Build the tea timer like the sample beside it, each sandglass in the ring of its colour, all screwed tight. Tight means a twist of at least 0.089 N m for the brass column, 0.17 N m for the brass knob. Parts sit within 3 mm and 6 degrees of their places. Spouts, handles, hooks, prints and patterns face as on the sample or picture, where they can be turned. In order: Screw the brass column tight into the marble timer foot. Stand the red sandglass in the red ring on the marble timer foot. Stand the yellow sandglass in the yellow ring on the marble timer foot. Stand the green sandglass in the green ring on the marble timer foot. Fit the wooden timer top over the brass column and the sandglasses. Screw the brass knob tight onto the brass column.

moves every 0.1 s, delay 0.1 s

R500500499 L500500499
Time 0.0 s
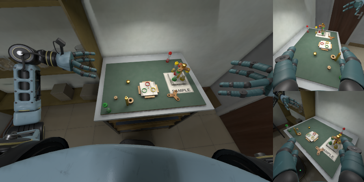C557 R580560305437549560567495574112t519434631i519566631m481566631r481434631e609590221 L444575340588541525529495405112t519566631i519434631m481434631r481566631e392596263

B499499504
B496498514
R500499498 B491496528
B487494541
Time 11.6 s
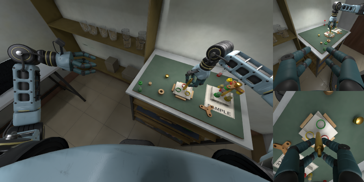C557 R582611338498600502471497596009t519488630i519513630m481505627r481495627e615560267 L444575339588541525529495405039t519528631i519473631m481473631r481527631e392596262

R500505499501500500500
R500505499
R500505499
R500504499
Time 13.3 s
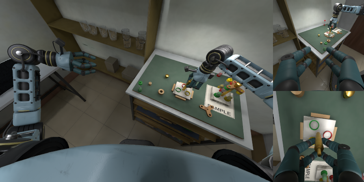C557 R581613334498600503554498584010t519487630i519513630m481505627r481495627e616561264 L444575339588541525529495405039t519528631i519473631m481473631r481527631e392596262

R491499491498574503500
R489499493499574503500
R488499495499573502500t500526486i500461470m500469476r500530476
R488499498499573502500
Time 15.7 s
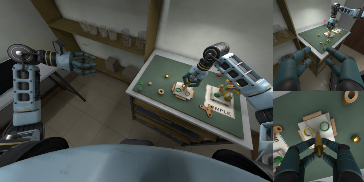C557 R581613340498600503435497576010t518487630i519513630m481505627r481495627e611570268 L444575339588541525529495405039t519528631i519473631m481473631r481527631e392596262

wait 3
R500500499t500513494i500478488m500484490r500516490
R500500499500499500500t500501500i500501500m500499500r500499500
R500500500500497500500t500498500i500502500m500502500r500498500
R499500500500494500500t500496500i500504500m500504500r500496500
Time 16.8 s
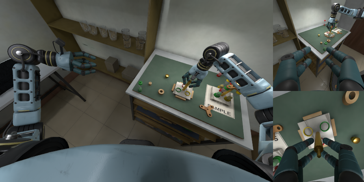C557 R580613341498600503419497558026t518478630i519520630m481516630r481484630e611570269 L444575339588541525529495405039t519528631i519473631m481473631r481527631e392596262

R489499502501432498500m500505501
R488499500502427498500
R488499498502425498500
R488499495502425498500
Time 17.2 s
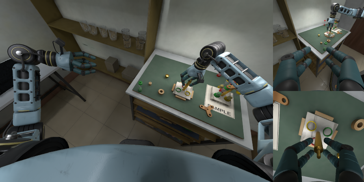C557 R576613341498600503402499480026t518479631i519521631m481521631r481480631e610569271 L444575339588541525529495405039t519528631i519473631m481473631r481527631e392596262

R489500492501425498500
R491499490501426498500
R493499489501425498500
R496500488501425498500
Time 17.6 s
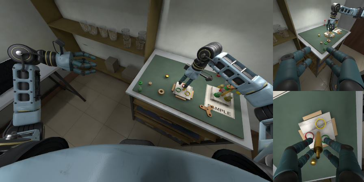C557 R573613339498600503454502411026t518479631i519521631m481521631r481480631e611567271 L444575339588541525529495405039t519528631i519473631m481473631r481527631e392596262

R499500486501425498500r500499500
R501500486502426498500
R504500487502426498500
R506500488501425498500
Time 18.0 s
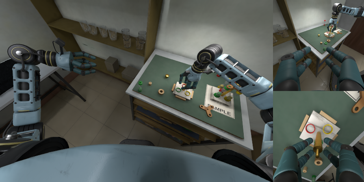C557 R573613335498600503529504404026t518479631i519521631m481521631r481479631e613566268 L444575339588541525529495405039t519528631i519473631m481473631r481527631e392596262

R509500490501425498500
R510500492501425498500
R512500495501425498500
R512499497501425498500
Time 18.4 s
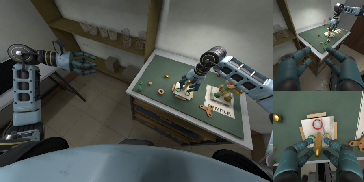C557 R576614332498600503596502473026t518479631i519521631m481521631r481479631e616564264 L444575339588541525529495405039t519528631i519473631m481473631r481527631e392596262

R513499500501425498500
R512499502502426498500
R511500505502426498500
R509500507501425498500
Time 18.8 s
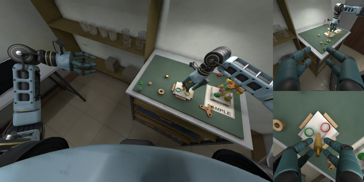C557 R580613333498600503588500548026t518479631i519521631m481521631r481479631e617562263 L444575339588541525529495405039t519528631i519473631m481473631r481527631e392596262

R507500509501425498500e498495506
R505499510501425498500
R502499511502425498500
R500499511502429498500
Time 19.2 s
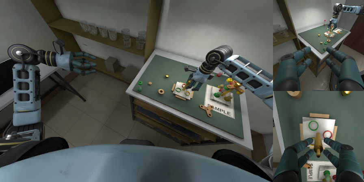C557 R582614336498600503519498598026t518479631i519521631m481521631r481479631e616561265 L444575339588541525529495405039t519528631i519473631m481473631r481527631e392596262

R499499507501450498500
R499499504501473499500
hold
hold
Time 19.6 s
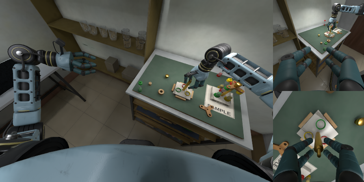C557 R582614339498600503465497593026t518479631i519521631m481521631r481479631e615561267 L444575339588541525529495405039t519528631i519473631m481473631r481527631e392596262

hold
hold
R500499497500502500500t500510500i500495500m500490500r500510500
R499499497500503500500
R499499497500504500500t500505500i500495500m500496500r500504500
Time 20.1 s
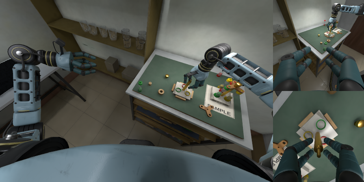C557 R582614338498600503465497594017t518485631i519518631m481515631r481485631e615561267 L444575339588541525529495405039t519528631i519473631m481473631r481527631e392596262

R500500497500505500500i500495500m500496500r500504500
R500500497500510500500i500495499
R501500496500518501500t500507498i500492497m500492498r500508498
R501500493499535501500t500517493i500477489m500479489r500521489
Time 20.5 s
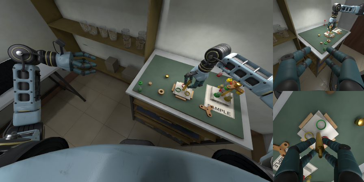C557 R582614338498600503476496597014t518486631i519516631m481511631r481489631e615561266 L444575339588541525529495405039t519528631i519473631m481473631r481527631e392596262

R500500490499552502500t500525487i500466479m500468479r500532479
R499499488499563502500m500474482r500526482
R497499488499568502500t500521489i500469482m500477485r500523485
R495499489499569502500t500520490i500470483m500479487r500521487
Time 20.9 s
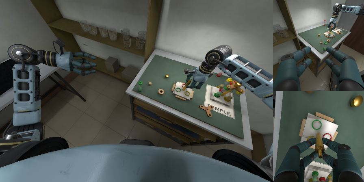C557 R581614335498600503532498595010t518488630i519515631m481505628r481495628e616561264 L444575339588541525529495405039t519528631i519473631m481473631r481527631e392596262

R493499491499570502500t500519490i500471484
R491499492499570502500t500519491m500480488r500520488
R490499494499570502500i500472485
R489499496499570503500t500518491m500481488
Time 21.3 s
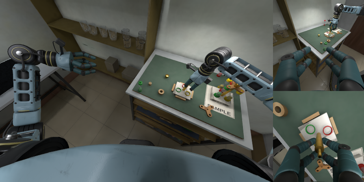C557 R579614332499600503595500532010t518488631i519515631m481505628r481495628e617563263 L444575339588541525529495405039t519528631i519473631m481473631r481527631e392596262

R489499498499570503500
R489499501499570503500i500473486m500481489r500519489
R489499503499570502500e495502509
R490499505499570502500e494503510
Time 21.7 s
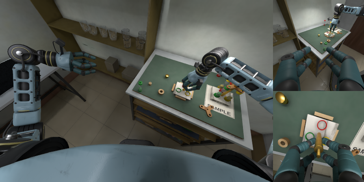C557 R575614332498600503587503451010t518488631i519515631m481505628r481495628e615564265 L444575339588541525529495405039t519528631i519473631m481473631r481527631e392596262

R492499507499570502500
R494499508499570503500m500482489
R496498509499570503500
R498499510499570502500r500518489
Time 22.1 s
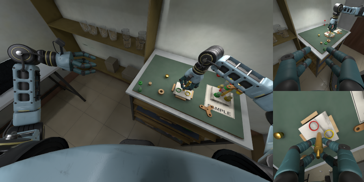C557 R573614335498600503523503403010t518488631i519514631m481505628r481495628e613565268 L444575339588541525529495405039t519528631i519473631m481473631r481527631e392596262

R500499510499570502500
R502499509499569502500
R504499508500569502500
R506499507499570501500
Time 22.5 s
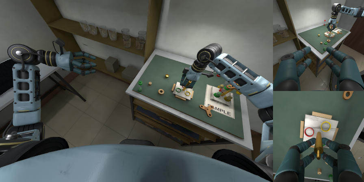C557 R573614339498600502453501412010t518488631i519514631m481505628r481495628e611567270 L444575339588541525529495405039t519528631i519473631m481473631r481527631e392596262

R507499506499570501500
R509499504499570502500
R509499502499570502500
R510499500499570502500
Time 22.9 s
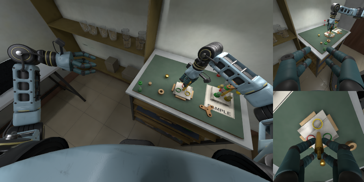C557 R576614341498600503403499475010t518488631i519514631m481505628r481495628e610569271 L444575339588541525529495405039t519528631i519473631m481473631r481527631e392596262

R510499497499570502500
R510499495499570501500
R509499493499566501500
R506499494499547501500
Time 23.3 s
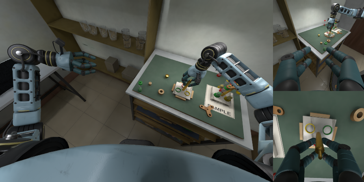C557 R580614340498600503416497554010t518488631i519515631m481505628r481495628e611570269 L444575339588541525529495405039t519528631i519473631m481473631r481527631e392596262

R503499496500525501500
hold
R501499499
hold
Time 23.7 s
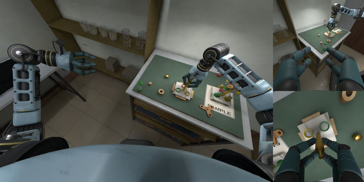C557 R581614339498600503437496578010t518488630i519515631m481505628r481495628e612570268 L444575339588541525529495405039t519528631i519473631m481473631r481527631e392596262

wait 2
R500499499500499500500t500514494i500479490m500485492r500515492
R500499499500498500500t500505499i500492498m500495498r500505498
R500499500500496500500t500499500i500501500m500501500r500499500
R499499500500494500500t500497500i500503500m500503500r500497500
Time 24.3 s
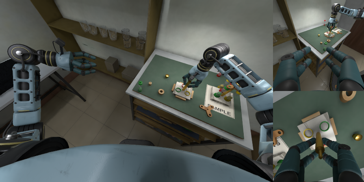C557 R581614340498600503435497576013t518487631i519516631m481506628r481494629e612570268 L444575339588541525529495405039t519528631i519473631m481473631r481527631e392596262

R499500501500488500500t500495500i500505500m500505500r500495500
R497500501501478499500t500492499i500507499m500510501r500490501
R495499503501460499500t500494500i500505500m500511502r500489502
R491499503501443498500i500501500m500510502r500491502
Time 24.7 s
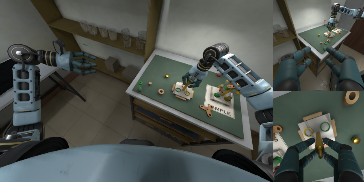C557 R580614340498600503423497564024t518481631i519521631m481512629r481487629e611570269 L444575339588541525529495405039t519528631i519473631m481473631r481527631e392596262

R489499502501432498500r500494501
R488499500502427498500r500496501
R488499498502426498500m500502501
R489499496502426498500
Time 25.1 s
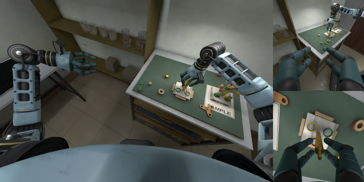C557 R576614341498600503402499479026t518479631i519521631m481520631r481480631e610569271 L444575339588541525529495405039t519528631i519473631m481473631r481527631e392596262

R490500493501425498500
R491500490501425498500
R493500489501425498500
R496499488502426498500
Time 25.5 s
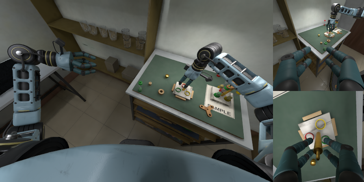C557 R573614339498600503445501417026t518479631i519521631m481521631r481479631e611568270 L444575339588541525529495405039t519528631i519473631m481473631r481527631e392596262

R499499487502426498500
R501500487501425498500
R504500487501425498500
R506500488501425498500
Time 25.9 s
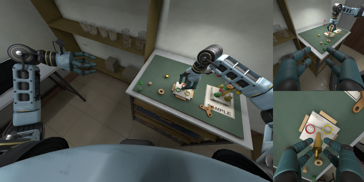C557 R573614335498600503540503408026t518479631i519521631m481521631r481479631e613566268 L444575339588541525529495405039t519528631i519473631m481473631r481527631e392596262

R508500490501426498500
R509500492502426498500
R511500495502425498500
R512500497501425498500
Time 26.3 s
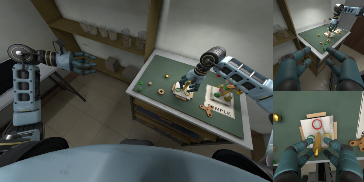C557 R575614332498600503592503462026t518479631i519521631m481521631r481479631e616564264 L444575339588541525529495405039t519528631i519473631m481473631r481527631e392596262

R512499500501425498500e504492496
R512499502501425498500
R511499505502426498500
R509499506502426498500
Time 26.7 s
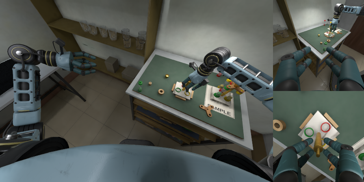C557 R579614333498600503588500548026t518479631i519521631m481521631r481479631e617561263 L444575339588541525529495405039t519528631i519473631m481473631r481527631e392596262

R507500508502425498500
R505500510501425498500
R502499511501425497500
R500499511501429498500
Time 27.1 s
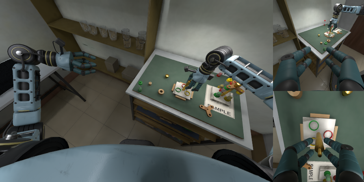C557 R582614336498600503508498600026t518479631i519521631m481521631r481479631e616561265 L444575339588541525529495405039t519528631i519473631m481473631r481527631e392596262

R499499507501450498500
R499499503501473499500
hold
hold
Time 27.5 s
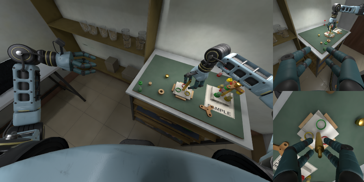C557 R582614338498600503465497594026t518479631i519521631m481521631r481479631e615561267 L444575339588541525529495405039t519528631i519473631m481473631r481527631e392596262

hold
hold
R499500499500501500500t500510500i500495500m500495500r500510500
R499499499500502500500
R499499499500504500500t500505500i500495500m500495500r500505500
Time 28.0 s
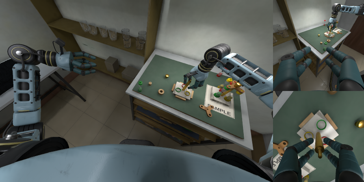C557 R581614338498600503465497594015t518486631i519517631m481517631r481486631e615561267 L444575339588541525529495405039t519528631i519473631m481473631r481527631e392596262

R500499499500506500500i500495500m500494500r500504500
R500500498500511501500i500498500m500495500
R501500496500518501500t500512496i500485494m500485494r500516494
R501500493500535501500t500523489i500471483m500472483r500529482
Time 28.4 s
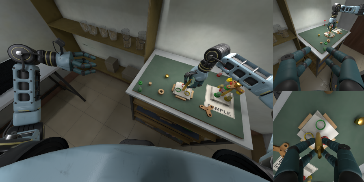C557 R581614338498600503476497597013t518486631i519515631m481511631r481490630e615562267 L444575339588541525529495405039t519528631i519473631m481473631r481527631e392596262

R500499490499552501500t500528484i500462474m500466475r500535474
R499499489499563502500t500524486i500466478m500474482r500526481
R497499489499568502500t500523488i500467480m500476484r500524484
R495499489499569502500t500522489i500468481m500477485r500523485
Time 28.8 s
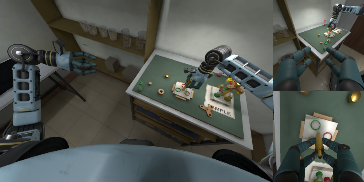C557 R581614334498600503550498586010t518488630i519514631m481506628r481496628e616562264 L444575339588541525529495405039t519528631i519473631m481473631r481527631e392596262

R492499490499570502500
R491499492499570502500t500521489i500469482m500478486r500522485
R490499494499570503500t500521490r500522486e499500502
R489499496499570503500i500470483m500479487r500521486
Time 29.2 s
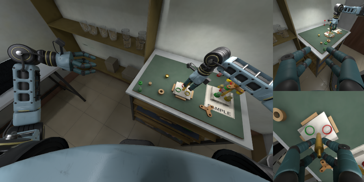C557 R578614332499600503598501521010t518488630i519514631m481506628r481496628e616563263 L444575339588541525529495405039t519528631i519473631m481473631r481527631e392596262

R489499498499570503500
R489499500499570502500t501520490i500471484m500480488r500521487
R489499503499570502500i500472485r500520488
R490499505499570502500t500519491i500473485m500481489r500519488
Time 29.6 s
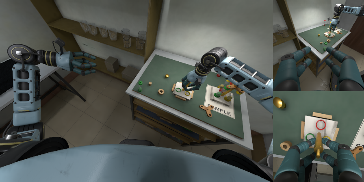C557 R574614333499600503582503442010t519488631i519514631m481506628r481496628e615564265 L444575339588541525529495405039t519528631i519473631m481473631r481527631e392596262

R492499507499570503500i500473486m500482489r500518489
R494499508499570502500t500518491i500474486m500482490
R496499509499570502500m500483490
R498499510499570502500i500474487r500518490
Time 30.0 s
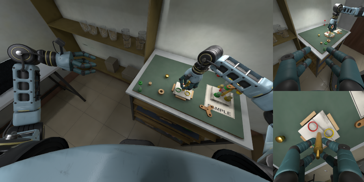C557 R572614336498600502513503401010t519488631i519514630m481506628r481496628e613566269 L444575339588541525529495405039t519528631i519473631m481473631r481527631e392596262

R500499510499570502500t500518492i500475487
R503499510500570502500
R504499509500569502500
R506499508499569502500
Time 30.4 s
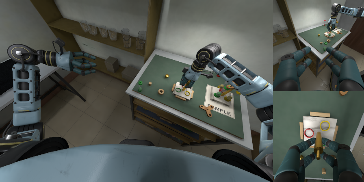C557 R573614340498600503436501423010t519487631i519514631m481506628r481496628e611568271 L444574339588541525529495405039t519528631i519473631m481473631r481527631e392596262

R508499506499570502500t500517492i500476488m500484491r500517490
R510499504499570502500
R511499502499570501500r500516490
R511499499499570502500
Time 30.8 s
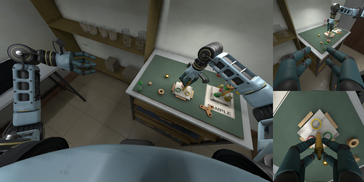C557 R576614341498600503401499485010t519488631i519514631m481506628r481496628e610569271 L444575339588541525529495405039t519528631i519473631m481473631r481527631e392596262

R511500497499570502500e502500497
R510500495499569502500m500485492r500516491
R509500494499566502500
R506499495499547501500
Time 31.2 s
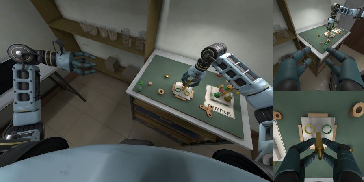C557 R580614340498600503427497568010t519488631i519514631m481506628r481496628e611570269 L444575339588541525529495405039t519528631i519473631m481473631r481527631e392596262

R503499497
hold
R500499499500502500500
hold
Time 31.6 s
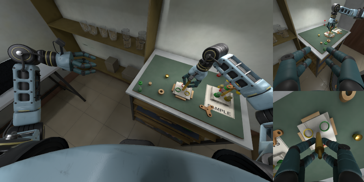C557 R580614340498600503437497578010t519488631i519514631m481507628r481496628e611570268 L444575339588541525529495405039t519528631i519473631m481473631r481527631e392596262

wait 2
R500499499500499500500t500509497i500487495m500492496r500508496
R500499499500498500500t500501500i500501500m500499500r500499500
R500499499500496500500t500498500i500502500m500502500r500498500
R499500500500494500500t500496500i500504500m500504500r500496500
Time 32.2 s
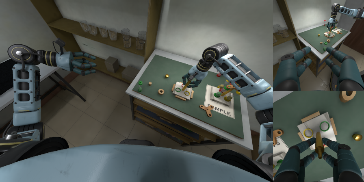C557 R581614340498600503435497576015t519486631i519517631m481508629r481494629e611570268 L444575339588541525529495405039t519528631i519473631m481473631r481527631e392596262

R498500500501488500500t500492500i500507500m500509501r500490501
R497500501501478500500t500492500i500507500m500510502r500488502
R495499503501460499500t500496500i500502500m500509502r500489502
R492499503501443498500
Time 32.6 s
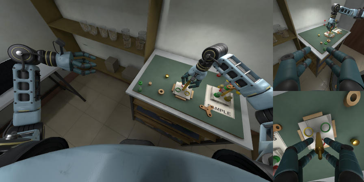C557 R580614340498600503419497558028t519479631i519523631m481517630r481484630e611570269 L444575339588541525529495405039t519528631i519473631m481473631r481527631e392596262

R489499503501432498500m500504501r500496501
R488499500501427498500r500497501
R488499498501426498500
R489499495502425498500
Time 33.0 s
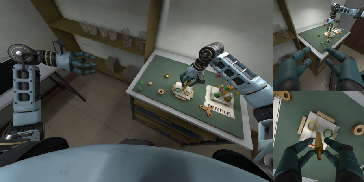C557 R575614341498600503405499469026t519479631i519521631m481520631r481479631e610569271 L444575339588541525529495405039t519528631i519473631m481473631r481527631e392596262

R490499493502425498500m500501500
R492499491501425498500
R493499489501425498500
R496500488501426498500
